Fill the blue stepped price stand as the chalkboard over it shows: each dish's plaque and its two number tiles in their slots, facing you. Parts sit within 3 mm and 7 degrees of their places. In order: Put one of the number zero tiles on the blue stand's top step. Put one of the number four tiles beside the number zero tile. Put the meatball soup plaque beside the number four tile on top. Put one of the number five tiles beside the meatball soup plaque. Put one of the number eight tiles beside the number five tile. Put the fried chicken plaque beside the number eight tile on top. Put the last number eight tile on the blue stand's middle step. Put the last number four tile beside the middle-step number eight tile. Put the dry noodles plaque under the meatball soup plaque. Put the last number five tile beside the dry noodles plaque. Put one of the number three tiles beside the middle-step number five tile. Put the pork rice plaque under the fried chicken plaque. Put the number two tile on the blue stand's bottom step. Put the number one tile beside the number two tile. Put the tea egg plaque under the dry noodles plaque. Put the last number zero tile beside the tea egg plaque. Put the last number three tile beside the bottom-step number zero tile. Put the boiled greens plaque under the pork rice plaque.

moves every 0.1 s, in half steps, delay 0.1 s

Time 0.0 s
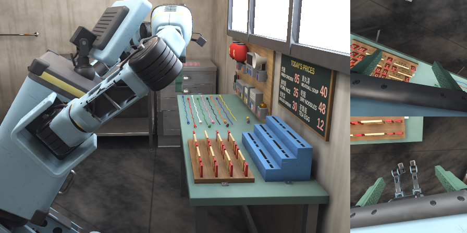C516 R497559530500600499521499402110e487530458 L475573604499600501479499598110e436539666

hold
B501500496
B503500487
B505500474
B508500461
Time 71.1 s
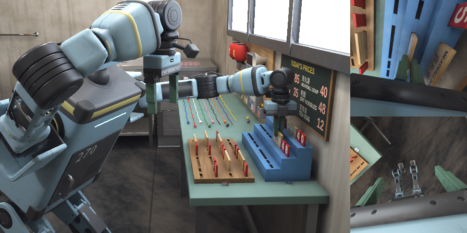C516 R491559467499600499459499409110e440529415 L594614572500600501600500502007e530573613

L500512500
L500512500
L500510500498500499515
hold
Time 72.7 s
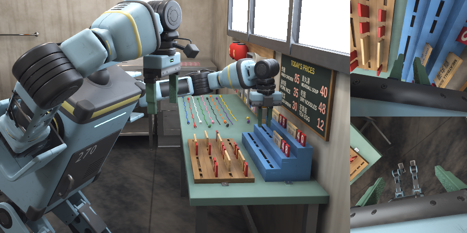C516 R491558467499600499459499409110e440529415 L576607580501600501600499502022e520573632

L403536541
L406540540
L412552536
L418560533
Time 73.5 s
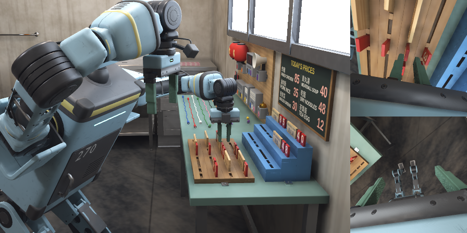C516 R491559467499600499459499409110e440529414 L545629593500600501600500502022e499577655

L500518500
hold
hold
hold
L500500500500500500478
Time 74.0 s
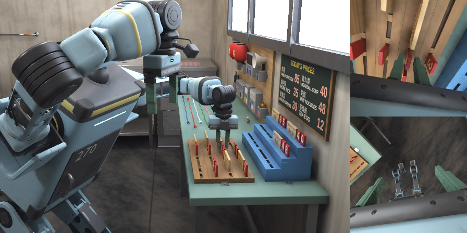C516 R491559467499600499459499409110e440529414 L544633593500600500600500502022e499577655

hold
hold
hold
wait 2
L500488500
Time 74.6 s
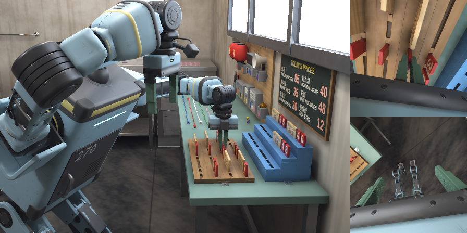C516 R491559467499600499459499409110e440529414 L544633593500600500600500502007e499577655

L500470500
L507446499
L518420500
L539414502
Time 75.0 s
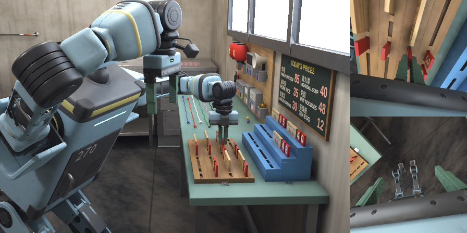C516 R491559467499600499459499409110e440529414 L546624593500600500600500502007e500576654

L565428504
L589452505e550490458
L603474505e554490451
L606488507e550492449
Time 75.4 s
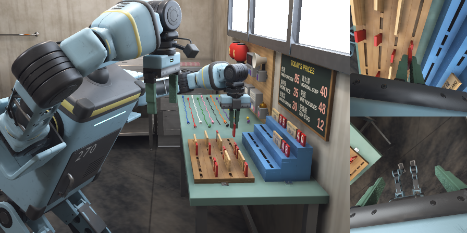C516 R491559467499600499459499409110e440529415 L561610594499600500600501502007e510574645

L606498507
L605502506
L596510506
L576512505
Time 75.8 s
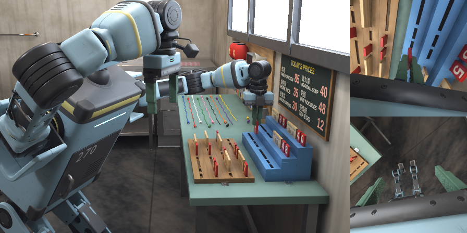C516 R491559467499600499459499409110e440529415 L583610595499600500600501502007e521574632

L552512504
L530508502
hold
hold
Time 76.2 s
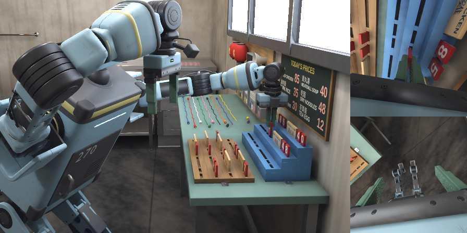C516 R491559467499600499459499409110e440529415 L593612595499600500600501502007e525573626

hold
hold
L500502500
L500506500
L500510500
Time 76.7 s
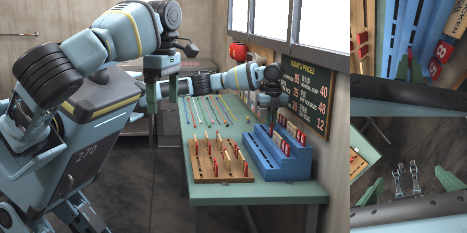C516 R491559467499600499459499409110e440529415 L593612595500600501600500502007e524574626

L500512500
L500510500
L502510501
L502512501
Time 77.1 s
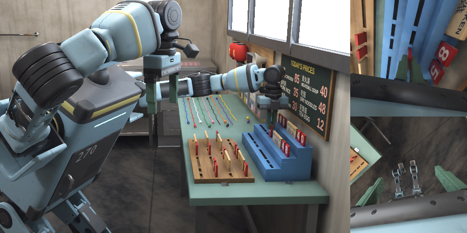C516 R491559467499600499459499409110e440529415 L593614596500600501600500502007e524575626

L500512500
L500512500
L500508500500500500515
L500504500
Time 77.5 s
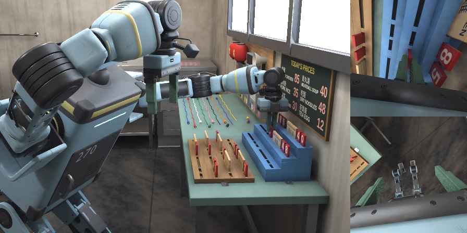C516 R491559467499600499459499409110e440529415 L593617596500600501600500502008e524576626

hold
hold
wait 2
L500478500
L496458495
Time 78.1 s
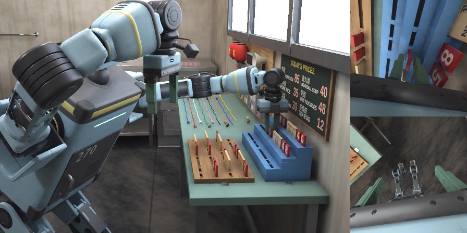C516 R491559467499600499459499409110e440529415 L593617596500600501600500502022e524575626

L474446476
L451448455
L432464439e487486520
L422484429e488494519
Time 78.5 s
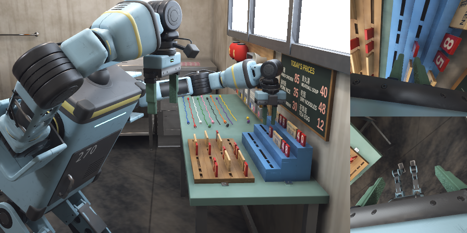C516 R491559467499600499459499409110e440529415 L586606589500600501600500502022e523572629

L416496426
L416504423
L417510424
L417512424
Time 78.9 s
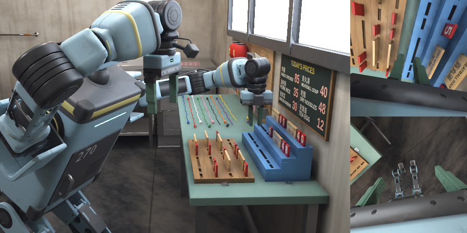C516 R491559467499600499459499409110e440529415 L568605573501600501600499502022e522573630

L417516424
L417520424e512504481
L418528427e515502470
L420536428e517508466
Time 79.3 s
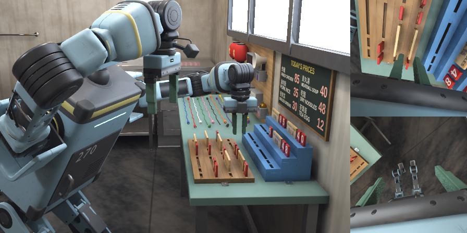C516 R491559467499600499459499409110e440529415 L553608559501600501600499502022e524574627

L427550432
L435566442
L452574458
L471580474
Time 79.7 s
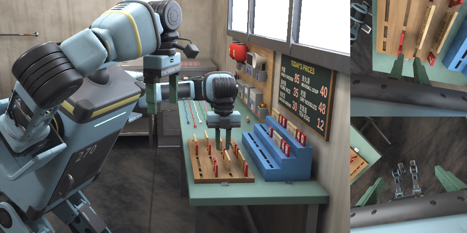C516 R491559467499600499459499409110e440529415 L535620544501600501600499502022e528580619

L486566488
L497542496500500500500
L500518500
L500506500
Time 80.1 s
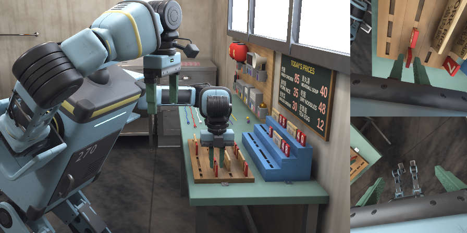C516 R491559467499600499459499409110e440529415 L533632542500600501600500502022e528585618

hold
hold
L500498500500500500478
hold
hold
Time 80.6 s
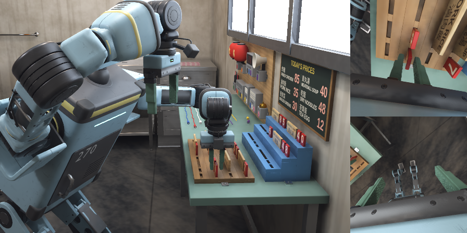C516 R491559467499600499459499409110e440529415 L533632542500600501600500502016e528585618

hold
L500496500
L500480500
L502456501
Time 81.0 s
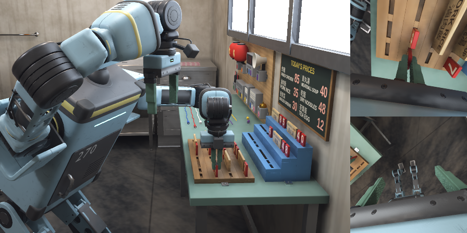C516 R491559467499600499459499409110e440529415 L533632542500600501600500502007e528584618

L504428505e504462497
L509406509e503452499
L518398522e497452510
L530404538e489440521
